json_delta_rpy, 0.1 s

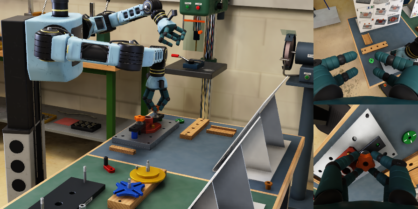R 428 58 98, -1 0 -100, 87 49 0, 21, tips 18 -19 131, 19 18 131, -19 12 129, -19 -12 130. L 510 237 331, 56 -49 -67, -65 -76 0, 29, tips 19 23 109, 19 -23 109, -19 -23 109, -19 22 109. Base. Camera 511 -1755 655, -4 96 -29, 100 5 3

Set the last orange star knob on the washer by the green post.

{"right": {"grip": 0.05, "middle": {"middle_x": 0.0, "middle_y": 1.0, "middle_z": -0.1}}}
